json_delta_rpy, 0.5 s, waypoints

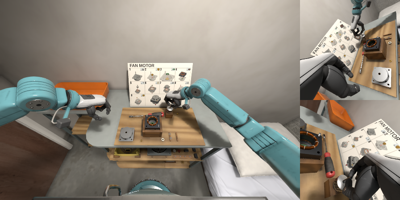R 529 -124 105, 0 0 -100, 71 71 0, 0, tips 17 36 106, 19 54 107, 7 44 69. L 398 207 202, 0 0 -100, -77 64 0, 12, tips 15 -27 125, 15 -66 126, 6 -43 74. Base. Head 0 47. Camera 143 0 575, 68 0 -73, 0 -100 0

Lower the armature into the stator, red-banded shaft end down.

{"right": {"position": {"x": -0.1, "y": -0.1, "z": 14.9}, "rotation": {"roll": -0.1, "pitch": 0.1, "yaw": 0.0}, "thumb": {"thumb_x": 0.6, "thumb_y": 7.4, "thumb_z": -3.4}, "index": {"index_x": 1.3, "index_y": -7.0, "index_z": -3.6}, "middle": {"middle_x": 0.0, "middle_y": 0.0, "middle_z": -3.4}}, "left": {"position": {"x": 0.0, "y": 0.0, "z": -0.1}, "thumb": {"thumb_x": 0.0, "thumb_y": 0.2, "thumb_z": 0.0}, "index": {"index_x": -0.1, "index_y": 0.2, "index_z": 0.0}, "middle": {"middle_x": -0.1, "middle_y": -0.1, "middle_z": -0.4}}, "base": {"forward": -0.1, "left": 0.0, "turn_left": 0.0}, "head": {"pan": 0.1, "tilt": 0.1}}
